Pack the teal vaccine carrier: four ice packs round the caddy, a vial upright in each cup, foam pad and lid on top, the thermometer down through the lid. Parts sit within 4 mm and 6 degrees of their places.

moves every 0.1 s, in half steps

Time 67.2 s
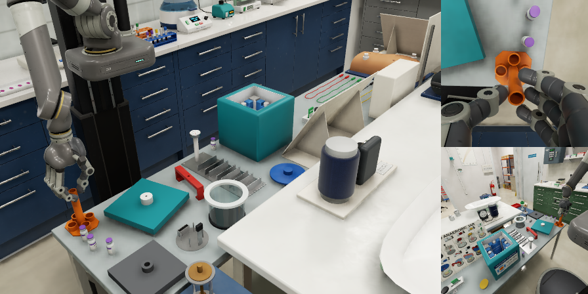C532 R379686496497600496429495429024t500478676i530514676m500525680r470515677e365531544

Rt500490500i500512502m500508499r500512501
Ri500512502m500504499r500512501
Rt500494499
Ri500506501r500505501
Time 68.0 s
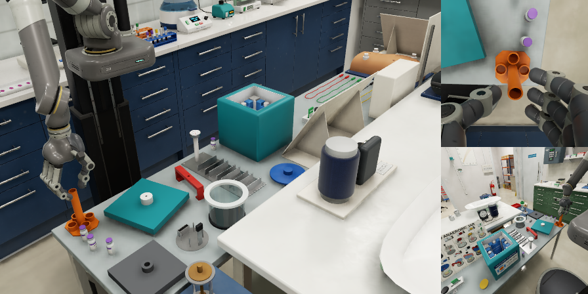C532 R379681496498600495429495429036t500469676i530528678m500529678r470528678e364529547

R511450509490498487500
R528458514486496483500t500501500i500499500m500499500r500499500
R549468522482494479500t500505499i500496499m500497499r500496499
R565472529480492477500t500502500i500498500m500498500r500498500
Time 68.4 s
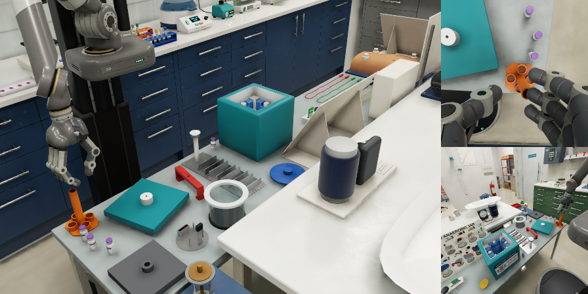C532 R387673499511598483432496427033t500471675i530526678m500527678r470526678e359521556

R576472535480490477500t500506498i500496499m500496499r500496499
R584472541483488477500t500499500i500501500m500500501r500501500
R593476544486488480500t500499501i500501500
R594480545489488483500m500501500
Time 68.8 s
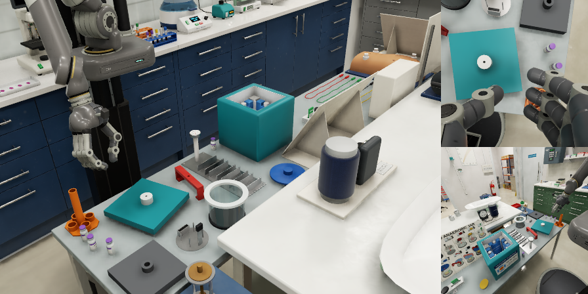C532 R407667507527592473437496422031t500472675i530526678m500527679r470526678e361515562

R597482548492488486500
R596486549494488489500
R594488551497488491500e564484502
R594492553497488494500e572486505
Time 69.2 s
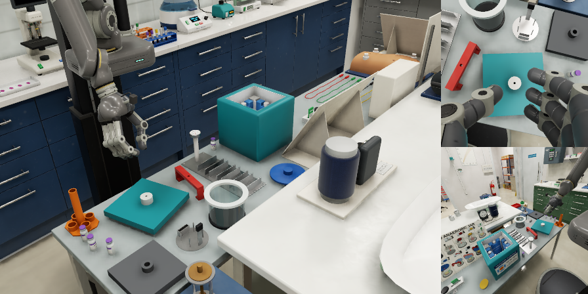C532 R428663518536589472444497417032t500471676i530526678m500526678r470526678e372511564

R593494555499486496500e573488509
R590496560500486497500e573490512
R587496563500488500500e576490515
R583500567501488501500e578492519
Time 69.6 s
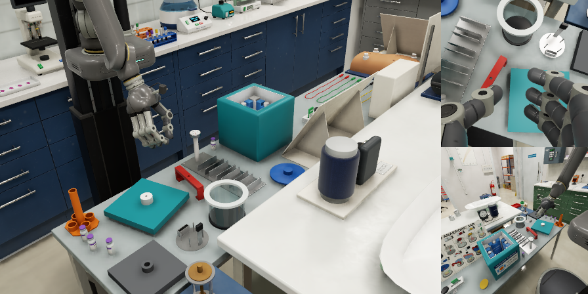C532 R448663531539589476453497412032t500471676i530526678m500526678r470526678e390509566

R581504572501488501500e577496525
R575506574501488504500
R568508579501488504500
R563510581501488504500
